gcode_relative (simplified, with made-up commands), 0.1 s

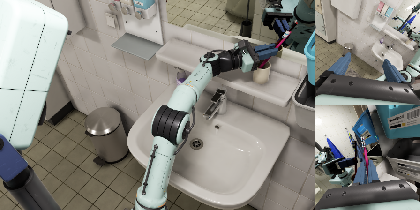R 276 -775 1274, -11 -99 -4, -97 11 -20, 11. L 143 248 1261, 70 -61 -38, -57 -79 23, 94. Camera -423 -175 1991, 66 -16 -73, -36 -92 -12

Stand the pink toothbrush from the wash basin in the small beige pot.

T1 G91 G1 X0.4 Y1.3 Z-5.1 A0.0 B0.0 C0.0 S8.0
